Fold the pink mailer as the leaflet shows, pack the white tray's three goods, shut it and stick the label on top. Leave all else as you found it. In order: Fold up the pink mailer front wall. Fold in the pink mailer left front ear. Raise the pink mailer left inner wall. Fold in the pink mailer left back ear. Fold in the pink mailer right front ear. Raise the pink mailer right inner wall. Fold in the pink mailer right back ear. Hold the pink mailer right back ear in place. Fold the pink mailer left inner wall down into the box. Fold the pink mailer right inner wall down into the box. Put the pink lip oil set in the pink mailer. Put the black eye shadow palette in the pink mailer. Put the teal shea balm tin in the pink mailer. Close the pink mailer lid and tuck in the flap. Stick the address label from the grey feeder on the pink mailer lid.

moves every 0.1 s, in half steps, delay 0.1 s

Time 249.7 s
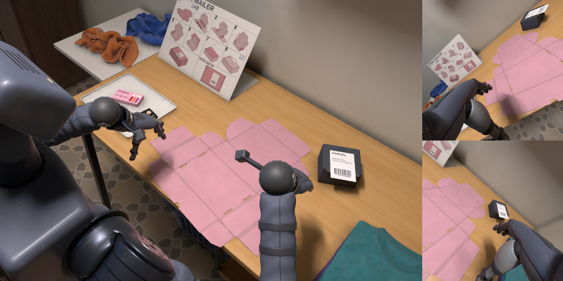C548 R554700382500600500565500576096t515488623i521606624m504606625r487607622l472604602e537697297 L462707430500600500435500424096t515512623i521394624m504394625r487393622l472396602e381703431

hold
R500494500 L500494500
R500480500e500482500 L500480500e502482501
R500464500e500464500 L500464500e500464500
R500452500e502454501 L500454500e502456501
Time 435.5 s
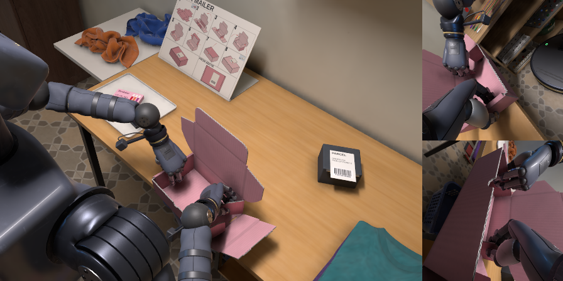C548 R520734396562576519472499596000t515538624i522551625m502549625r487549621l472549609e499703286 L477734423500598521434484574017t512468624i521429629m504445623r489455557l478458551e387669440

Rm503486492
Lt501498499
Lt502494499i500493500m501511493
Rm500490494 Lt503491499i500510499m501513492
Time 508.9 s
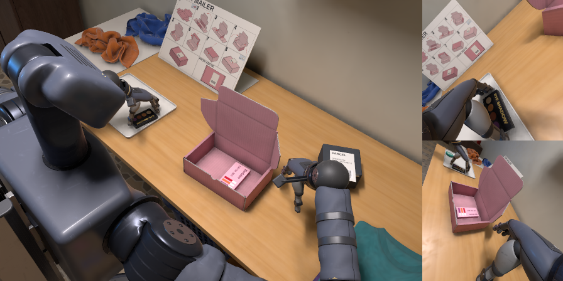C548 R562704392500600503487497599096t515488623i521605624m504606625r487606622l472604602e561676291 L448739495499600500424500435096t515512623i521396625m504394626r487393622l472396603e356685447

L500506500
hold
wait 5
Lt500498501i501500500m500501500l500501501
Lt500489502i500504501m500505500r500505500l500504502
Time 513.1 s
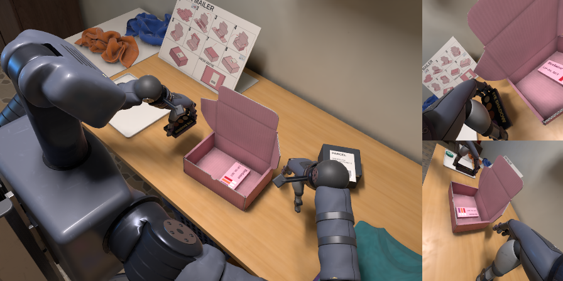C548 R562704392500600502487498599096t515488623i521605624m504606625r487606622l472604602e561676291 L490712455500600500433500425091t515506624i521400626m504400625r487400621l472397603e409704455

L590502431500492500500
L586506436500492500500
L571522453
L553538475501496498500
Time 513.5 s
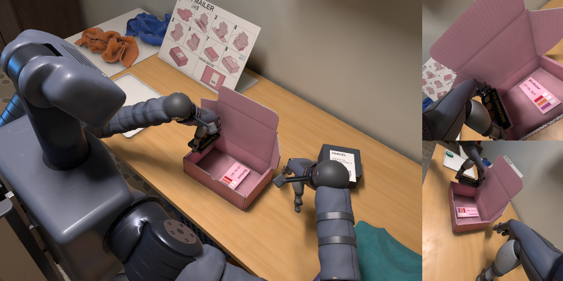C548 R562704392500600502487498599096t515488623i521605624m504606625r487606622l472604602e561676291 L507713442500600500438500422091t515506624i521400626m504400625r487401622l472396603e428706449

L528528491
L507510499
hold
hold
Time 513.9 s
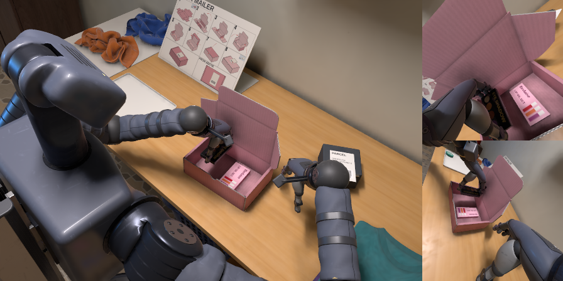C548 R562704392500600502487497599096t515488623i521605624m504606625r487606622l472604602e561676291 L514718439500600501439500421091t515506624i521400626m504400625r487401622l472396603e433708445

hold
L500500500
L500520500
L500556500e476514496
L498582499e467520492
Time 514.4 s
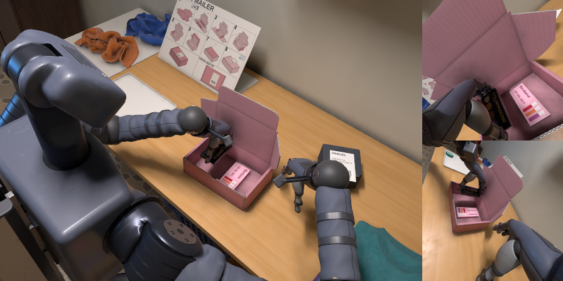C548 R562704392500600503487497599096t515488623i521605624m504606625r487606622l472604602e561676291 L515722439500600500439501421091t515506624i521400626m504400625r487401622l472396603e430709445

L497584501e466520487
L498568499
L500544500
L500522500
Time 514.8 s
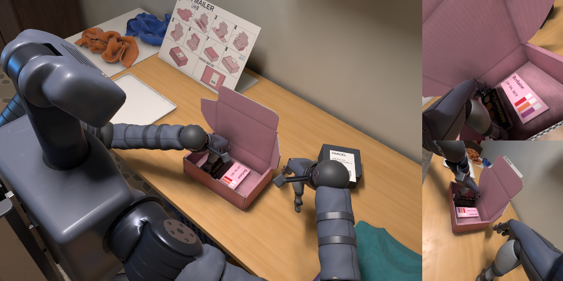C548 R562704392500600503487497599096t515488623i521605624m504606625r487606622l472604602e561676291 L514738439500600500439500421091t515506624i521400626m504400625r487401622l472396603e425713442

hold
L500500500
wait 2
Lt499494501i500502500m500503500r500502500
L500496500t501500500i500501500m500501500r500500501
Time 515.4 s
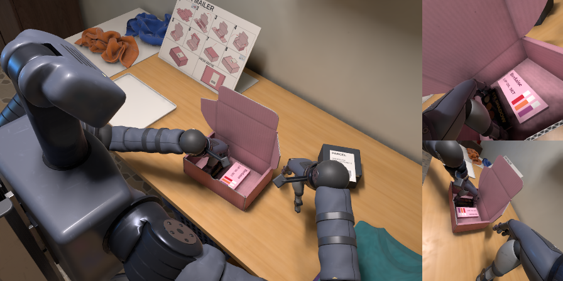C548 R562704392500600502487497599096t515488623i521605624m504606625r487606622l472604602e561676291 L514740439500600500439501421091t515506624i521400626m504400625r487401622l472396603e424713442

Lt500501500i500498500m500498500r500498500l500499500
L500494500t500502500i500497500m500497500r500497500
L500476500t500503499i500496499m500496500r500496500
L498452499i500499499m500496500r500496500
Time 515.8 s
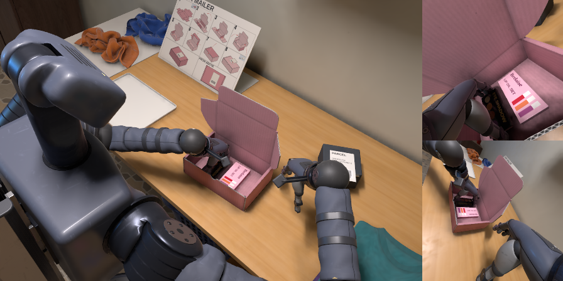C548 R562704392500600502487497599096t515488623i521605624m504606625r487606622l472604602e561676291 L514738439500600500439500421096t515509624i521397625m504398625r487398622l472397603e425713442

L495424496506500496500
L487408494513498491500l500499500e518480519
L467416509516492490500i500496499
L447438529517484492500
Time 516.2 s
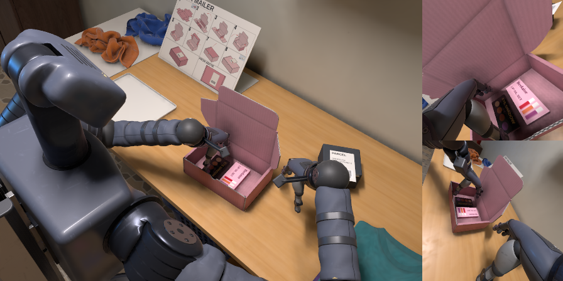C548 R562704392500600502487497599096t515488623i521605624m504606625r487606622l472604602e561676291 L513722438505600507440509420096t515511623i521400626m504395625r487395622l472397603e427709446

L431472546514474493500
L421500559511468496500
L418514564510468498500e427500516
L418514564510468498500e425494515
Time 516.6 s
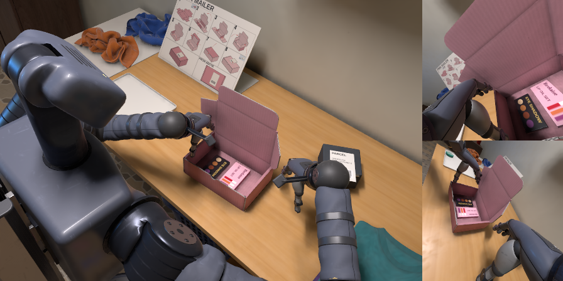C548 R562704392500600503487497599096t515488623i521605624m504606625r487606622l472604602e561676291 L497717450507598518458519411096t515511623i521396625m504395625r487395622l472397603e415709450

L419514562511468496500e425494510
L419512562509468495500e426490508
L417512563505468498500
L417510563505470498500
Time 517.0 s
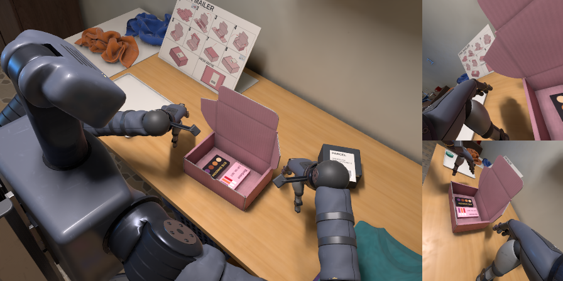C548 R562704392500600503487497599096t515488623i521605624m504606625r487606622l472604602e561676291 L479719464505596526481526405096t515511623i521396625m504395625r487395622l472397603e398707452

L416508561501472498500
L414506560496472498500e426472504
L415504558494474499500e425464506
L413504557492476499500e422458502
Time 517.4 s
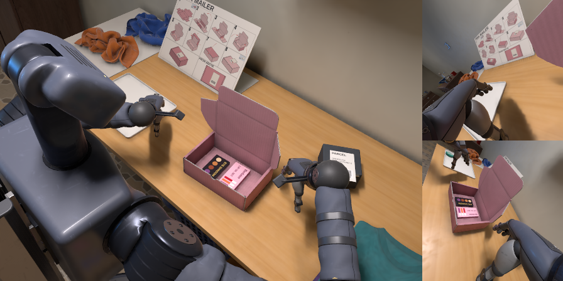C548 R562704392500600503487497599096t515488623i521605624m504606625r487606622l472604602e561676291 L460721477501597526502526403096t515511623i521396625m504395625r487395622l472397603e381701452

L411502556490476498500e422454498
L411502556488476497500e426448498
L412502559487476499500
L412502559487478499500
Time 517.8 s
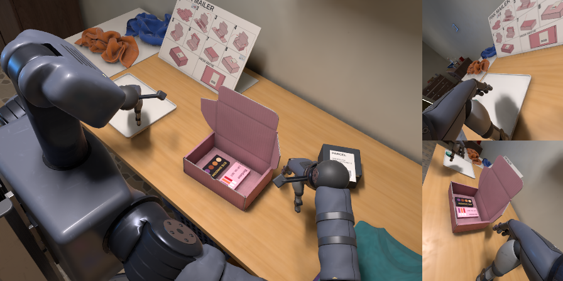C548 R562704392500600503487497599096t515488623i521605624m504606625r487606622l472604602e561676291 L441722489499598517520517403096t515511623i521396625m504395625r487395622l472397603e365690451

L410502558488478497500
L408502557488476497500
L411502556487476499500
L414502555489478500500
